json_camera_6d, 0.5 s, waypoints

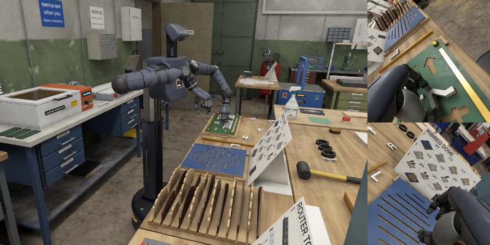R 103 -56 1352, -2 95 32, 98 9 -19, 19, tips 15 23 125, 15 71 125, 6 44 74, -10 40 66, -21 39 59. L 278 -3 1912, -5 95 31, 27 -28 92, 21, tips 15 -21 124, 15 -70 125, 7 -45 63, -10 -42 56, -22 -41 51. Base. Camera 653, 2 -95 -32
{"right": {"position": [0.103, -0.056, 1.352], "rotation": [0.209, -0.310, 0.927, 0.978, 0.087, -0.191], "gripper": 0.019, "thumb": [0.015, 0.023, 0.125], "index": [0.015, 0.071, 0.125], "middle": [0.006, 0.044, 0.074], "ring": [-0.010, 0.040, 0.066], "little": [-0.021, 0.039, 0.059]}, "left": {"position": [0.278, -0.003, 1.912], "rotation": [-0.961, -0.133, 0.243, 0.272, -0.283, 0.920], "gripper": 0.021, "thumb": [0.015, -0.021, 0.124], "index": [0.015, -0.070, 0.125], "middle": [0.007, -0.045, 0.063], "ring": [-0.010, -0.042, 0.056], "little": [-0.022, -0.041, 0.051]}, "base": [0.000, 0.000, 0.000]}

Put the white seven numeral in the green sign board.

{"right": {"position": [0.102, -0.056, 1.351], "rotation": [0.209, -0.310, 0.927, 0.978, 0.087, -0.191], "gripper": 0.020, "thumb": [0.015, 0.022, 0.124], "index": [0.015, 0.071, 0.125], "middle": [0.006, 0.044, 0.074], "ring": [-0.010, 0.040, 0.066], "little": [-0.021, 0.039, 0.059]}, "left": {"position": [0.278, 0.002, 1.914], "rotation": [-0.961, -0.132, 0.244, 0.272, -0.284, 0.919], "gripper": 0.006, "thumb": [0.016, -0.028, 0.123], "index": [0.016, -0.063, 0.124], "middle": [0.007, -0.045, 0.063], "ring": [-0.011, -0.043, 0.056], "little": [-0.021, -0.040, 0.052]}, "base": [0.000, 0.000, 0.000]}
